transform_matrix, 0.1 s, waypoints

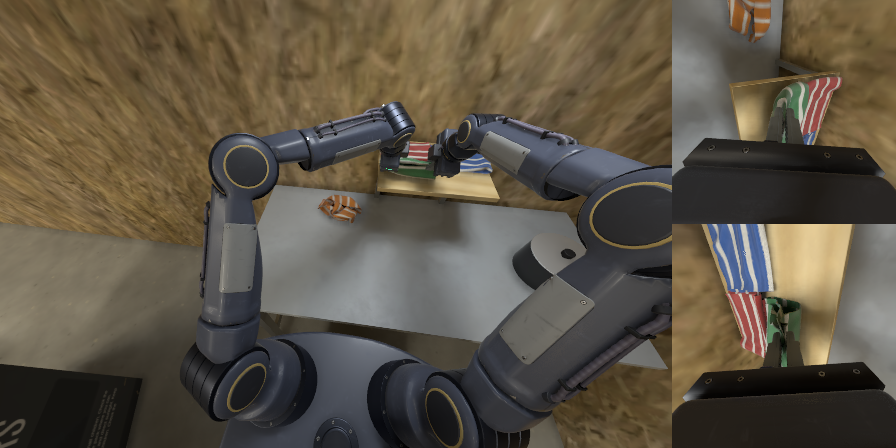R 637 -195 367, 58 12 -81, -81 -1 -58, 7. L 638 -72 368, 58 -12 -81, 81 1 58, 4. Base. Head 8 52. Camera 48 10 791, 61 9 -79, 14 -99 0
right matrix: 0.077 -0.812 0.578 0.637 -0.993 -0.007 0.121 -0.195 -0.094 -0.583 -0.807 0.367; gripper: 0.007
left matrix: 0.062 0.813 0.579 0.638 0.993 0.007 -0.117 -0.072 -0.099 0.582 -0.807 0.368; gripper: 0.004
base: 0.000 0.000 0.000
head: 0.140 0.907

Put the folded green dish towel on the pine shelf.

right matrix: 0.076 -0.817 0.571 0.634 -0.993 -0.008 0.121 -0.195 -0.095 -0.576 -0.812 0.359; gripper: 0.004
left matrix: 0.065 0.800 0.597 0.633 0.993 0.008 -0.118 -0.072 -0.099 0.600 -0.794 0.360; gripper: 0.000
base: 0.000 0.001 0.000
head: 0.138 0.907
